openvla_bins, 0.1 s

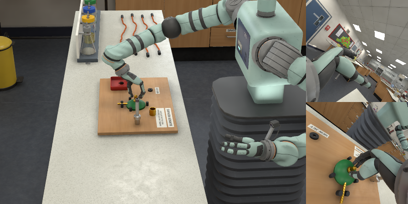R -74 -27 2171, -2 87 49, 95 17 -27, 21, tips 12 23 105, 20 56 105, 5 56 105. L 215 114 1497, -95 -25 19, 24 -20 95, 81, tips 13 10 103, 18 -89 104, 3 -89 105. Base. Camera 1145, 1 -86 -51

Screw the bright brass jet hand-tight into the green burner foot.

128 128 128 129 95 109 62 128 129 128 128 128 128 128 127 128 128 128 128 128 128 128 255 128 128 128 128 128 128 128 128 128 128 128 128
